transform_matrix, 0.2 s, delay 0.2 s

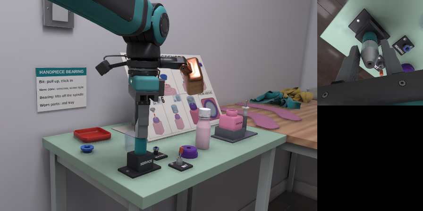R 702 37 94, 0 0 -100, 77 64 0, 35. Camera 176 -261 267, 88 43 -19, 45 -89 5
matrix: -0.639 0.769 0.001 0.702 0.769 0.639 0.002 0.037 0.001 0.002 -1.000 0.094; gripper: 0.035

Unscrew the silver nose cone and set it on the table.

matrix: 0.353 0.935 -0.003 0.703 0.935 -0.353 -0.003 0.037 -0.003 -0.002 -1.000 0.094
